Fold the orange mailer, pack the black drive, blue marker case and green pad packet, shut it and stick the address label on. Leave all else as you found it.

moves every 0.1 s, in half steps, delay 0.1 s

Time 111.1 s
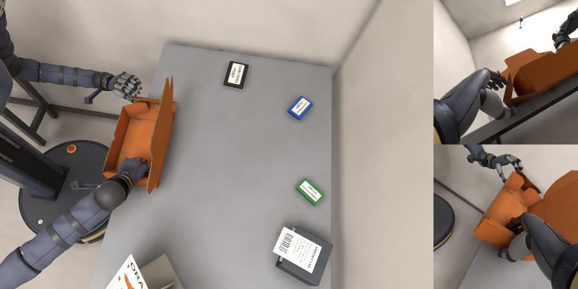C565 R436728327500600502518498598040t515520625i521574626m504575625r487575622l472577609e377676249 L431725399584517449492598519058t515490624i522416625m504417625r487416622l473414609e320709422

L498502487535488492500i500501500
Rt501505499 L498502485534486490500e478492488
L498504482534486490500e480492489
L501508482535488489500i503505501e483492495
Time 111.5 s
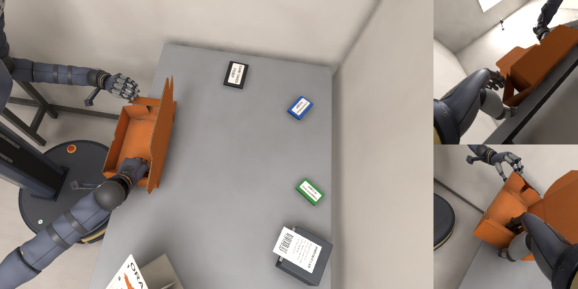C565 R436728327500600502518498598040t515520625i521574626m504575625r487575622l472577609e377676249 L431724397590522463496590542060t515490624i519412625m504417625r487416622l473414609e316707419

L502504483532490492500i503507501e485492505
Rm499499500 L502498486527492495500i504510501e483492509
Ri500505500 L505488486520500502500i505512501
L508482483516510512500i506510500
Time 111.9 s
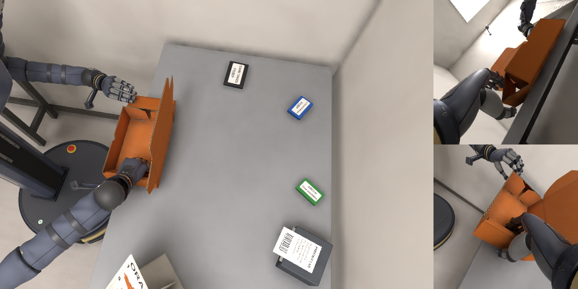C565 R436728327501600502518498598040t515519624i521573625m504574625r487575622l472577609e377676249 L430722396594522474498581559059t515490624i517414625m504417625r487416622l473414609e312705421

L511482485511518521500i506507500
L511484488505524524500i505502500
Rm500500501 L511486491502528527500i505498501
L510486490501528528500t499498500i504496501e553476614
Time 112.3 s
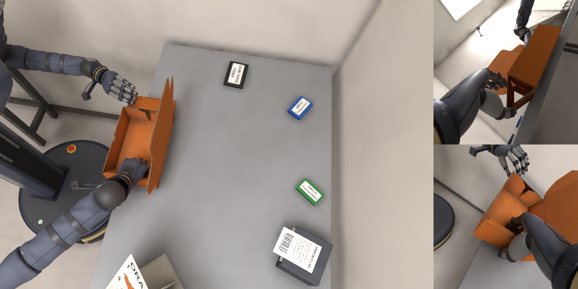C565 R436728327500600502517498598040t515519624i521574625m503574625r487575622l472577609e377676249 L432718394585536463495577564057t516493624i521424625m504417625r487416622l473414609e316703440

L511484488501528528500t499495500i503495501e562470612
Rm501500501 L511484488501528528500t499493500i502495500
L512484487502530527500t499491500i502496500
Ri501505501m501501501 L511484485504532525500t499493501i500497500
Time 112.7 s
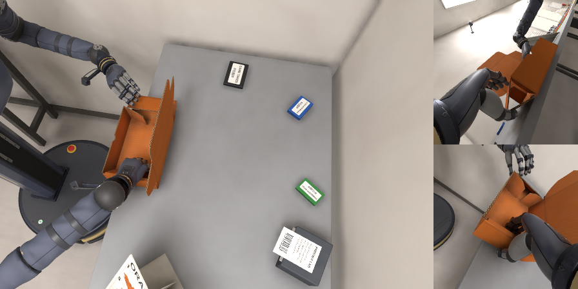C565 R437728326501600502518498598040t516519624i521574625m504574625r487575622l472577609e377676249 L433715392567552448493575565064t515496624i524418626m504417625r487416622l473414609e330696461

L512486484504532525500t501491501i498504500m500501500r500507500l500508500
Ri501505502 L511488483504532525500t502487501i497507500m500502500
Rt499506499 L512488487507530525500t501483499i498510499m500504500
Ri500503501 L512490487508528524500i499508499
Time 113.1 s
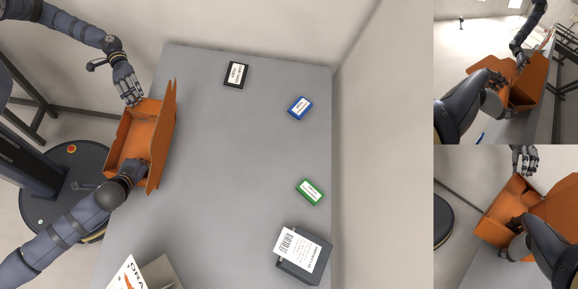C565 R437728326501600502518497598040t516520624i521575626m504575625r487575622l472577609e377676249 L434713388543564436495572569056t515490625i521421626m504418625r487422622l473421609e349688474

L512490484508528524500i500506499m500504500r500502500e589466525
Rt499505499 L513490482511528524500t500495500i500505500m500505500r500507500l500506500
R501502501500500500500t499505499 L504502501500500500500t500498500r500507500l500507500
Rt499504499i501502500m500499500 Lt500497500m500504500r500506500l500507500
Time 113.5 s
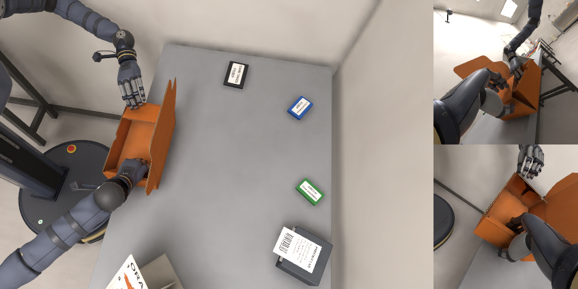C565 R437728326501600503518497598040t516520624i521576626m504576626r487575622l472577609e376676248 L435712386527570434496569572040t516481624i521427625m504424625r487427622l473425609e358685476

R503502503i500501500 L501502501t500497500i500504500m500503500r500504500l500504500
Rt498504500i500499500 Lt500496500m500503500r500503500l500503500
Rt498503500m499498500 Li500504500r500503500l500502500
Lm500502500r500503500l500503500
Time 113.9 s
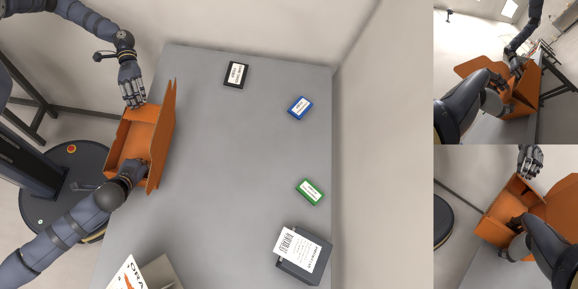C565 R437728326501600503518497598041t515520624i521577626m504576626r487575622l472577609e376676248 L435712386527570434496569572036t515480624i521430625m504428625r487432622l473431609e358685476

Ri500498500 Lt500496499i500504499m500502500r500503500
Ll500502500e491518486
Ri500498499m500498499 Lt500498500i500502500e479538467
Rt499503499i500498499m500498499 Le473550456
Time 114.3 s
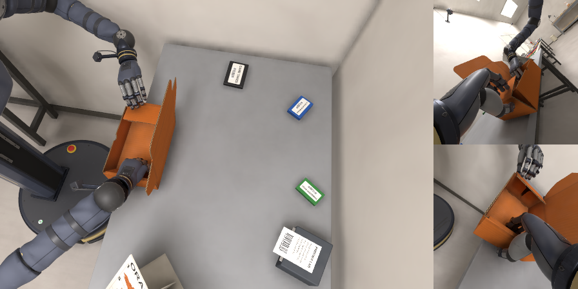C565 R437728326501600503518497598041t515520624i521576626m503575626r487575622l472577609e376676248 L435712386527570434496569572033t516479624i521432625m504430625r487436622l472433609e356689473

Ri500498499 Le474552449
Rm501498500 Lt499500500e475550444
Ri500498500 Le478548439
Le482548431
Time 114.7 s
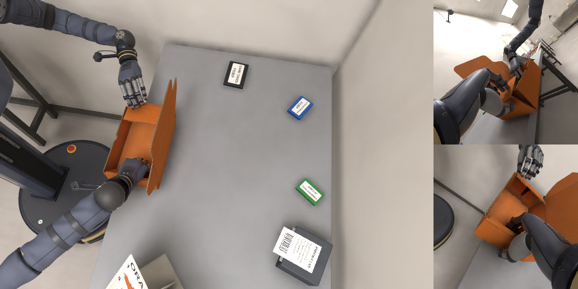C565 R437728326501600503518497598040t514519624i521575625m504575625r487575622l472577609e377676249 L435712386527570434496569572033t515479625i521432626m504430625r487436622l472434609e350700461

Le488538440
hold
Rt500504500
hold
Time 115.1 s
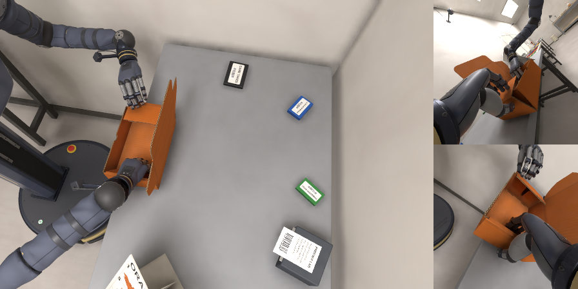C565 R437728326501600503518497598040t514519624i521574625m504574625r487575622l472577609e377676249 L435712386527570434496569572033t515480624i521432626m504430625r487436622l472434609e349705453

hold
hold
R500506500 L505500491506510505500
R500510500t501504500 L512498484513518509500
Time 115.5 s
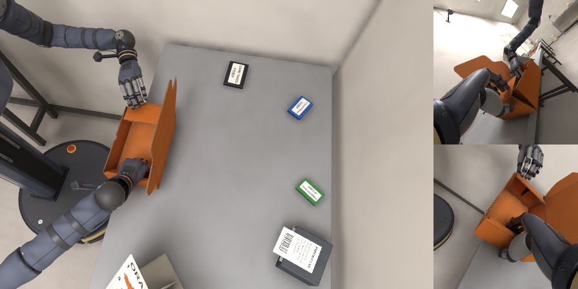C565 R437728326501600503518497598040t514519624i521574625m504574625r487575622l472577609e377676249 L435712385524572434497568573033t515480624i521432626m504430625r487436622l472434609e351704454

Ri499499500 L516496482515520511500
R500510500 L516496482515522511500
L515498481517522511500t500499500
L515498481517522511500
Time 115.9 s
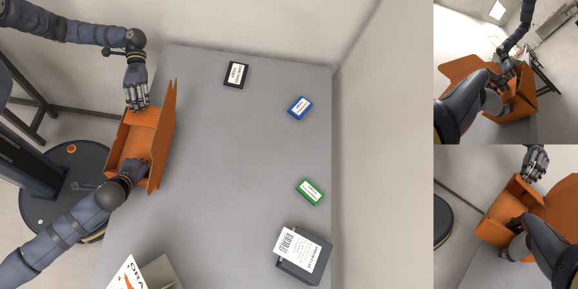C565 R437728327501600503518497598040t515519625i521574625m504574625r487575622l472577609e376676249 L437712382508580441505559581034t515481625i521432626m504430625r487436622l472434609e367701457

Rm499500500 L515496481515520511500
Rt501505499m499500500 L515496484513520509500
Rm500501500 L510498490509512505500
L504500496503504503500
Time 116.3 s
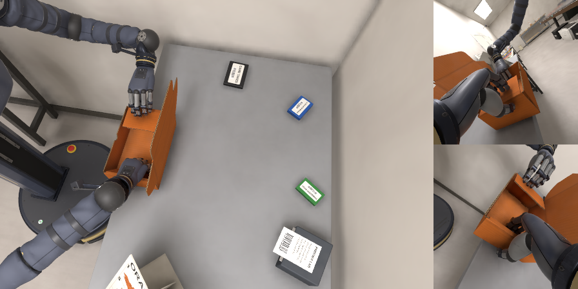C565 R437728327501600503518497598040t515519624i521574625m504574625r487575622l472577609e376676249 L439711379495586449512551585035t515481625i521432626m504430625r487436622l472434609e379698455

Ri500500501
hold
L503502500497500500500
Rt501506499 L506502505486500503500t500501500i500496500m500496500r500495500l500495501
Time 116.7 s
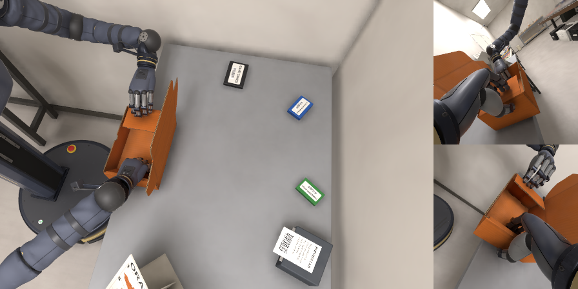C565 R437728327501600503518496598040t515519624i521574626m504574625r487575622l472577609e376676249 L439711379494585448512552585035t515481625i521432626m504430625r487436622l472434609e379698455

Ri501501500 L506504511473502505500t500506500i500488500m500490500r500486500l500486501
L508506512466504507500t500510500i500484500m500487500r500481500l499482500
L508506512469504507500t500509500i500486500m500490500l501488499
Rt500505500 L504504504487504502500t500507499r500492499l500492499
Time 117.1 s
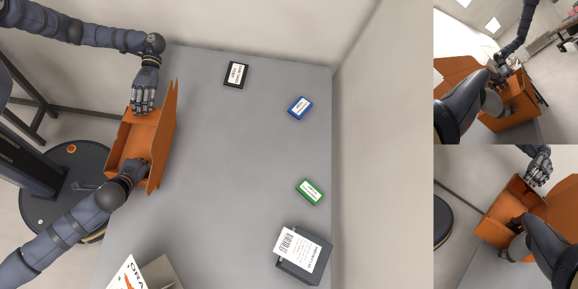C565 R437728326501600503518496598040t515519624i521574625m504575625r487575622l472577609e376676249 L441711381489572431511570571058t515490625i521417626m504417625r487418622l472416610e377701451

L501504496507502498500t500503499i500498499m500497500
L500502492518500498500t500500499
L500502492520500496500t500499500i500501500r500499500
L500502492518500498500
